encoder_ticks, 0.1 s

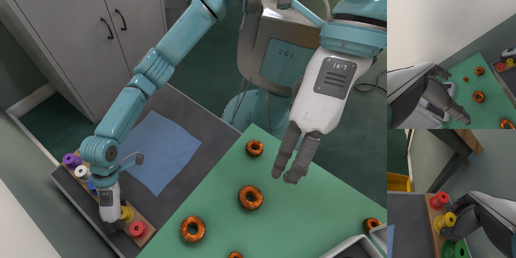R joints 67 31 -29 55 54 -59 -22, 721 -345 651, 0 0 -100, 94 35 0, 35, tips 15 20 124, 21 70 125, 4 70 125. L joints 120 1 -58 84 58 -115 68, 567 -25 1039, 0 0 -100, -100 0 0, 96, tips 15 12 123, 21 -106 124, 4 -106 125. Torso joints 115. Base. Camera 775 -92 1358, -47 -20 -86, -35 93 -2
2807,2405,1723,2671,2665,1380,1803,35,15,20,124,21,70,125,4,70,125,3409,2060,1389,3009,2702,739,2827,96,15,12,123,21,-106,124,4,-106,125,115,0,0,2048

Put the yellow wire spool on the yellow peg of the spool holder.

2807,2405,1723,2671,2665,1380,1803,50,15,12,124,21,79,125,4,80,125,3409,2060,1389,3009,2702,739,2826,96,15,12,123,21,-106,124,4,-106,125,115,0,0,2048
